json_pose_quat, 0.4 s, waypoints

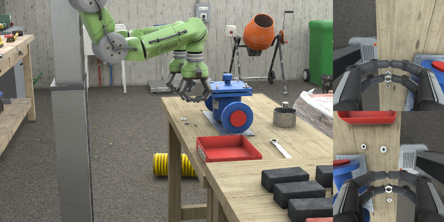R 318 -123 924, 1 0 -100, -100 0 -1, 0, tips 18 -10 128, 18 5 127, -18 14 130, -18 -14 130. L 318 168 893, 0 0 -100, 100 -1 0, 0, tips 18 9 128, 18 -5 126, -18 -15 130, -18 13 130. Base. Camera 0 -1634 1315, 14 95 -26, 99 -14 -1
{"right": {"position": [0.318, -0.123, 0.924], "rotation": [0.003, -0.708, 0.707, -0.001], "gripper": 0.000, "thumb": [0.018, -0.010, 0.128], "index": [0.018, 0.005, 0.127], "middle": [-0.018, 0.014, 0.130], "ring": [-0.018, -0.014, 0.130]}, "left": {"position": [0.318, 0.168, 0.893], "rotation": [0.001, 0.710, 0.705, 0.000], "gripper": 0.000, "thumb": [0.018, 0.009, 0.128], "index": [0.018, -0.005, 0.126], "middle": [-0.018, -0.015, 0.130], "ring": [-0.018, 0.013, 0.130]}, "base": [0.000, 0.000, 0.000]}

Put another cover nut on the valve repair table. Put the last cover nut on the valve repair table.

{"right": {"position": [0.316, -0.124, 0.832], "rotation": [0.002, -0.707, 0.707, 0.000], "thumb": [0.018, -0.012, 0.128], "index": [0.018, 0.008, 0.128], "middle": [-0.018, 0.008, 0.127], "ring": [-0.018, -0.008, 0.128]}, "left": {"position": [0.319, 0.168, 0.821], "rotation": [0.001, 0.696, 0.718, 0.001], "thumb": [0.018, 0.009, 0.127], "index": [0.018, -0.004, 0.125], "middle": [-0.018, -0.005, 0.125], "ring": [-0.018, 0.004, 0.125]}}
